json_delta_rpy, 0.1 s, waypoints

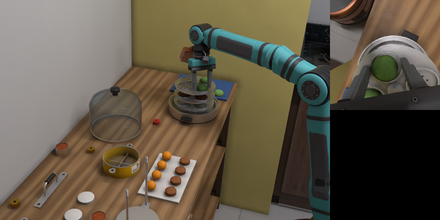R 558 -446 160, -8 19 -98, 93 38 0, 57. Camera 660 1252 1019, 3 -86 -50, -100 -5 3

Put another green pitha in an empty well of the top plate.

{"arm": {"position": {"x": 0.5, "y": -10.0, "z": 20.0}, "rotation": {"roll": -0.1, "pitch": 0.0, "yaw": 0.0}}}
